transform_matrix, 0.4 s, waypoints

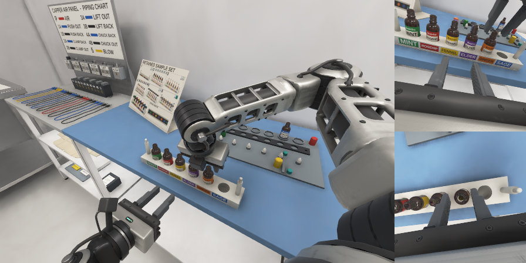R 365 -263 93, 21 -37 -91, -88 -48 0, 38. L 384 -123 44, 43 -88 -17, -90 -44 0, 41. Base. Camera 113 -50 423, 69 -47 -55, -57 -82 0
right matrix: 0.431 -0.878 0.206 0.365 -0.796 -0.478 -0.371 -0.263 0.424 -0.004 -0.905 0.093; gripper: 0.038
left matrix: 0.076 -0.898 0.432 0.384 -0.156 -0.439 -0.885 -0.123 0.985 0.000 -0.173 0.044; gripper: 0.041
base: 0.000 0.000 0.000

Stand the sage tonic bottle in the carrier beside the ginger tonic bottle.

right matrix: 0.438 -0.879 0.190 0.367 -0.805 -0.478 -0.351 -0.334 0.399 0.000 -0.917 0.124
left matrix: 0.076 -0.899 0.432 0.384 -0.156 -0.439 -0.885 -0.123 0.985 0.000 -0.173 0.045
